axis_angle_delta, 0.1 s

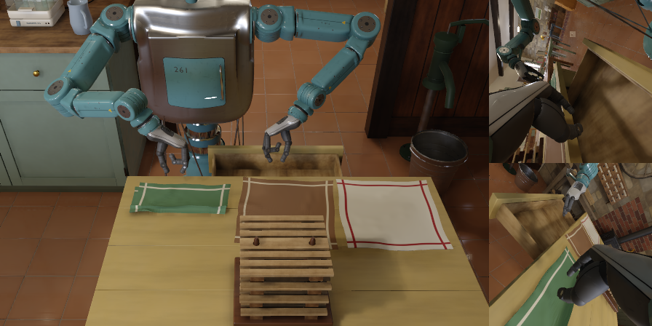R 515 -36 874, 25 -1 -97, 1 100 -1, 16, tips 15 25 124, 15 69 125, 6 43 74. L 386 265 812, 50 0 -86, -15 98 -9, 13, tips 15 -28 123, 16 -67 124, 6 -43 73. Base. Camera 1622 161 1779, -78 0 -62, 0 100 0

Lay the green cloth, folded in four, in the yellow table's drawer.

right position: 0.0 0.0 0.1; gripper: 1.7; thumb: 0.0 0.1 0.0; index: 0.0 0.0 0.0; middle: 0.0 0.0 -0.1
left position: 3.9 -2.0 1.6; rotation: -0.11 0.96 0.24 5.1; gripper: 0.1; thumb: 0.1 -0.4 -0.1; index: 0.0 0.4 -0.1; middle: 0.0 0.0 -0.1
base: 0.0 0.0 0.0
